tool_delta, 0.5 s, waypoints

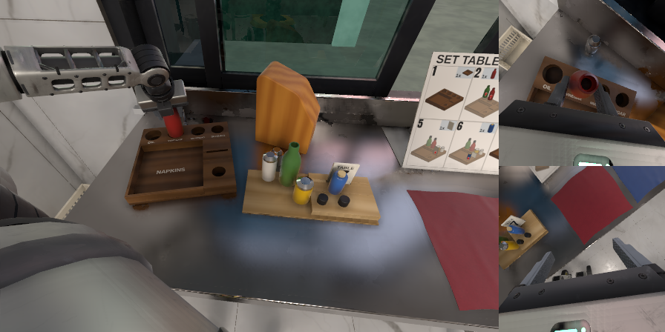R 383 215 63, 23 90 37, 85 0 -53, 110. L -228 360 542, -16 85 50, 95 0 30, 47. Base. Head 32 47. Camera 470, 0 73 68, 100 0 0

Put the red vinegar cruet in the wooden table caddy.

R499499500500499500500 L487500520500500500490 B500500500 E499500
